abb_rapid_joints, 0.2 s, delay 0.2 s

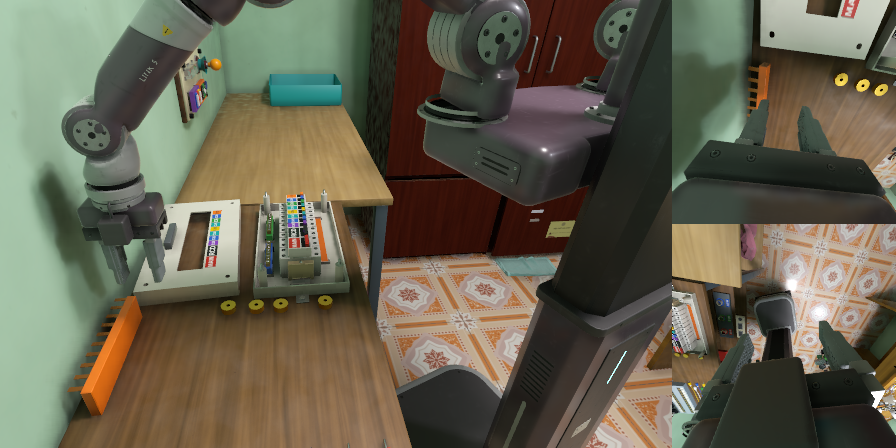R joints -8 14 -2 120 0 47 7, 387 -143 371, 0 0 -100, 0 -100 0, 94. L joints 77 48 40 48 1 42 83, 176 669 129, 1 1 -100, -35 -94 -2, 42. Torso joints 829. Base. Camera -372 630 502, 75 -40 -52, -46 -89 2
T_ROB_R: MoveAbsJ [-7.5,14.4,-1.7,120.3,0.1,47.0,7.4], vmax, fine, tool0;
T_ROB_R: g_MoveTo 94.0;
T_ROB_L: MoveAbsJ [76.7,48.3,40.3,48.2,0.6,42.3,82.6], vmax, fine, tool0;
T_ROB_L: g_MoveTo 41.8;
Set_torso [829.0];
Set_base [0.0,0.0,0.0];

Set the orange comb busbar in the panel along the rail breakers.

T_ROB_L: MoveAbsJ [80.8,51.9,42.8,44.7,5.3,27.1,74.7], vmax, fine, tool0;
